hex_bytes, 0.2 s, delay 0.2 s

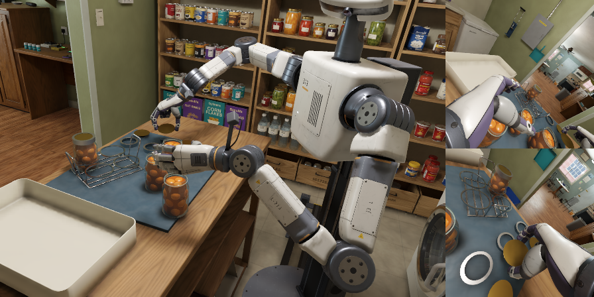R -183 511 1164, -3 100 0, -100 -3 -2, 64, tips 15 7 124, 24 86 126, 6 85 126, -10 41 63, -22 39 57. L -96 396 775, -47 26 85, 88 0 48, 95, tips 15 9 124, 21 -101 126, 4 -102 126, -13 -103 122, -28 -101 104. Base. Camera 623, 4 45 89, 100 -8 0

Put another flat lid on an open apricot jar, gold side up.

9EA7856F98008008005D780080080080080080080080080080080080080080080080080080080080080002A800800800800800800800800800800800800800800800800800800
